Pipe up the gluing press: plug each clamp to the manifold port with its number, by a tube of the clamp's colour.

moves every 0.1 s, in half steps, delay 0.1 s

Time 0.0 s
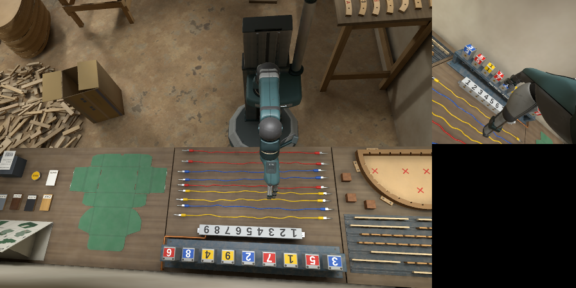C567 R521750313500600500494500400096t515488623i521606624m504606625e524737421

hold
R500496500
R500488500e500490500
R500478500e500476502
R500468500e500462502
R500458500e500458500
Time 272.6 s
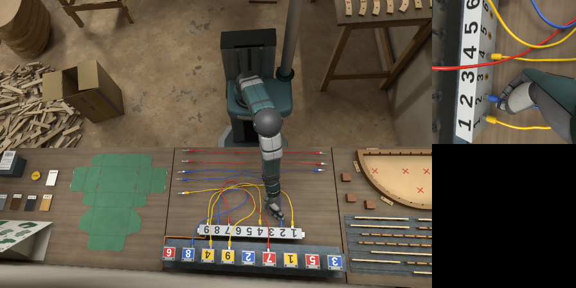C567 R534838288555537425447585503007t515532624i516563625m506544571e518711353

Rt500498500i500501500m500500502
Rt500501501
Rm500500502
R496496502
R482484508500502500500t500501500
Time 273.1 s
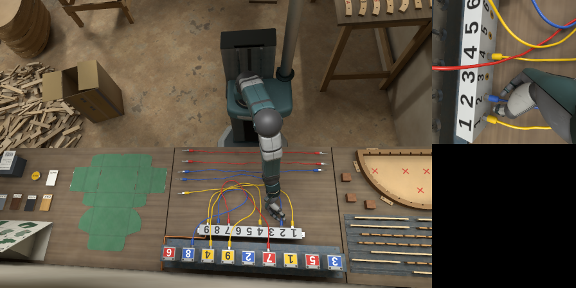C567 R534837288555537425447585503012t515527625i516566625m507544574e518710353

R468470518500504500500i500499501
R472452540500500502500
R486442556498492506500
R508454558494482512500
R524472550492472516500
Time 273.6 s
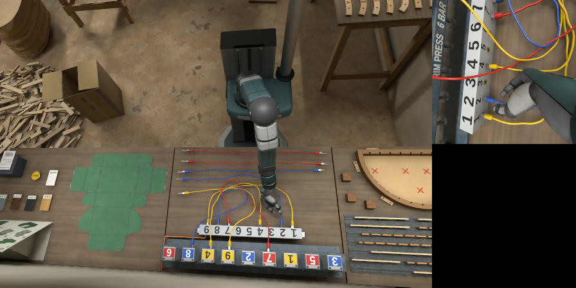C567 R530827298556538427443582499012t515528625i516565626m507544574e515699361

R532486540490468518500
R534492536490468518500
R536494534490468518500
R536496534490466518500
R536496534490466518500
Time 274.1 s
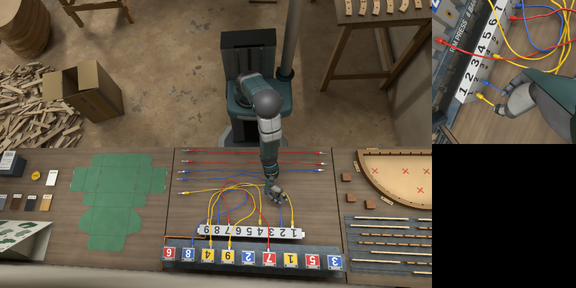C567 R539824308569542441435571474011t515528625i516565626m507544574e519697364

R536496534490468518500
R536494532488468518500
R536494532488468518500
R536496534488468518500
R536496534488468518500
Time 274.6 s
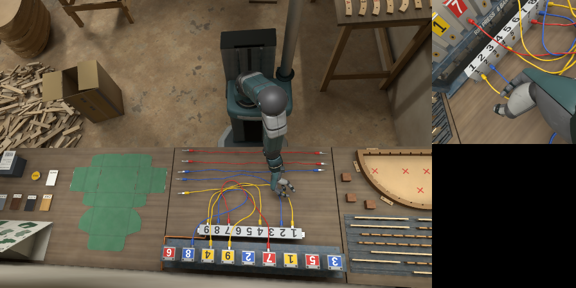C567 R547823317576549458435556449011t515528625i516565626m507544574e523696366

R538494532488468518500
R538494532488468518500
R540494530488468516500
R540496526488468516500
R542496522486468516500
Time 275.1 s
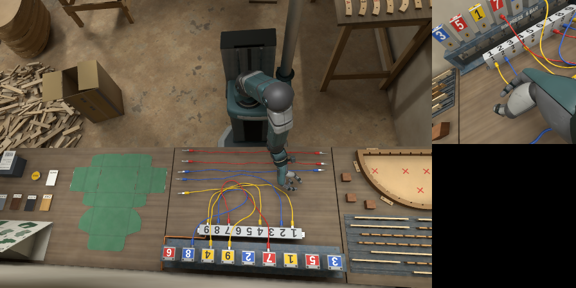C567 R557822326577558474445540426011t515528625i516565626m507544574e528695369

R542496522486468516500
R544496522486468516500
R544496524486468516500
R544500526484468516500
R542504530484468516500
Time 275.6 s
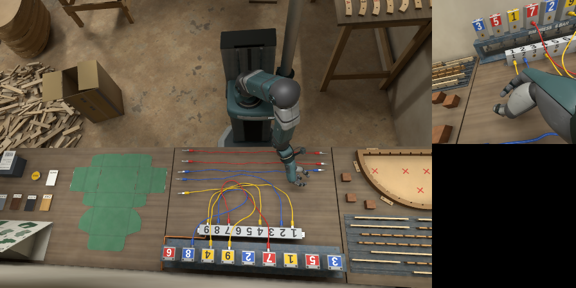C567 R567822332574567487464522409011t515528625i516565626m507544574e534695371

R542508532484468516500
R540514536486470514500
R534522538486472512500
R526528540488474510500
R518536540490480508500
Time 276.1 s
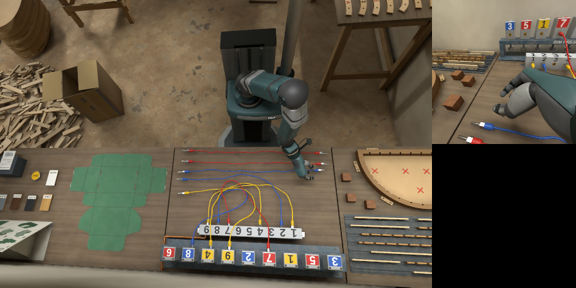C567 R576827341567574496487507401011t515528625i516565626m507544574e542700372

R510538538494486506500
R506536528496490504500
R506526518498494502500
R504516510
R502504504500498500500
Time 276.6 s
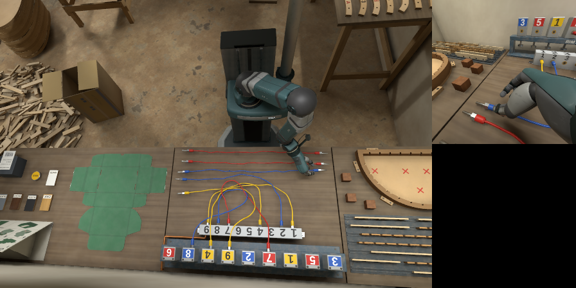C567 R577834347565576499496503400011t515528625i516565626m507544574e548708369

hold
hold
hold
R510508500
R520518500500496498500
R526526500
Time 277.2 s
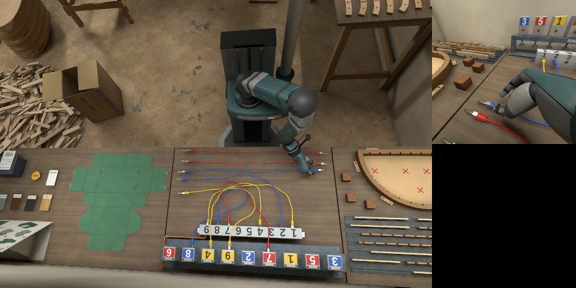C567 R579836347565576500497503400011t515528625i516565626m507544574e550710368

R522530500500496498500
R514528502
R506528502
R502522500
R500518500
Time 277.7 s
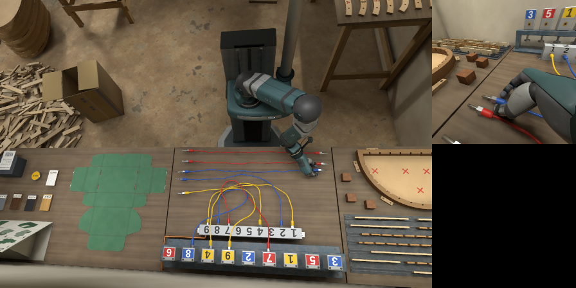C567 R583843347566575501499503400011t515528625i516565626m507544574e554717366

Ri499501500
R500512500
R500512500
hold
Rt499506500i499497500
R500520502i499496500
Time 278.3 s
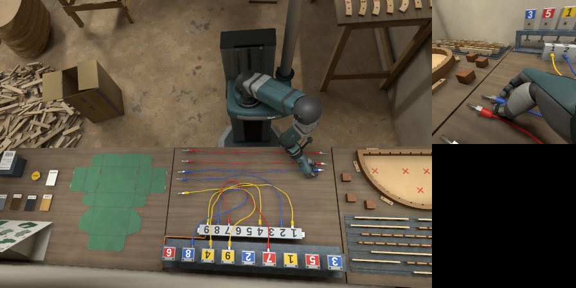C567 R583843347566575501499502400011t517528625i516564625m507544574e554718366

R500526502
R500528502t498507499i499495500
Rt497507499
Rt497507499i499495500
Rt497502499i499499500
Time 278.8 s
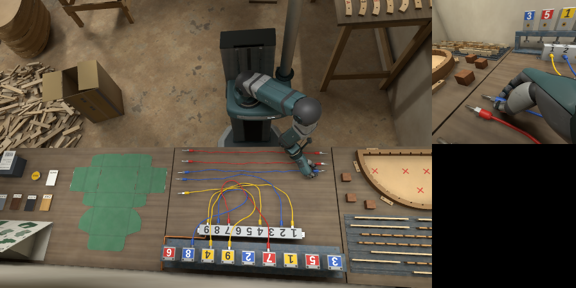C567 R582843346567574499499500400003t518534625i517560626m507544574e554719365

Rt498509497i500492497m500499499
R500524508t499517494i501485494m500500497
R498508506508502502500t499522492i502480492
R494490502512508500500m500500497
R486462496516514496500m500500497
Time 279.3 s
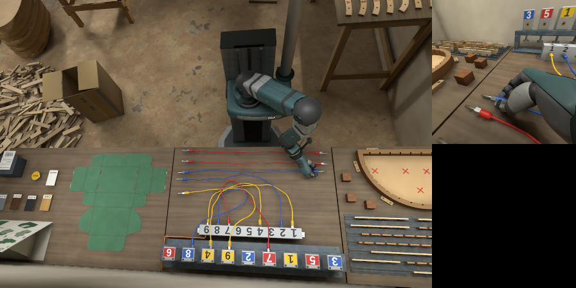C567 R582843347567574500496504400000t517537624i517560625m507544571e553718366

R480436486518522492500t500516494i501483494m500500497
R472436480520526490500t500510496i500489496m500500497
R466448476522530488500t501508497i501491497m500500497
R464464476520532488500m500500497
R462472474520532488500m500500497
